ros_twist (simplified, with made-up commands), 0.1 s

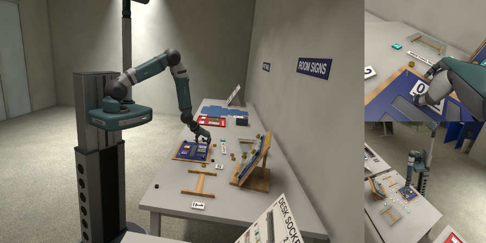R 305 484 46, -22 31 -93, 84 54 -2, 36, tips 15 11 124, 15 82 125, 6 43 73. Base. Camera 1061 -764 606, -57 77 -28, 79 61 5

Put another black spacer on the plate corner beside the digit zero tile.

twist: {linear: {x: 0.001, y: 0.002, z: 0.012}, angular: {x: 0.00, y: 0.00, z: 0.00}}
gripper: {position: 0.036}
thumb: {thumb_x: 0.000, thumb_y: 0.000, thumb_z: 0.000}
index: {index_x: 0.000, index_y: 0.000, index_z: 0.000}
middle: {middle_x: 0.000, middle_y: 0.000, middle_z: 0.000}
cmd_vel: {linear: {x: 0.000, y: 0.000}, angular: {z: 0.00}}
